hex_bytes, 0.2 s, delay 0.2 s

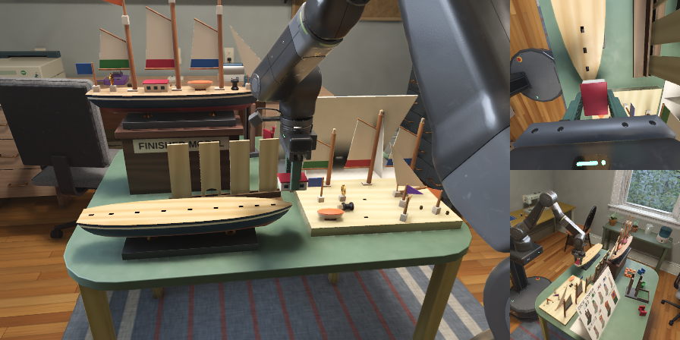R 91 375 719, 0 100 0, -12 0 99, 43. Base. Camera 524, 1 44 90, 100 -2 0

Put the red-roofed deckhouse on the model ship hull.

A607E48067FD7F87F1B2C800800800
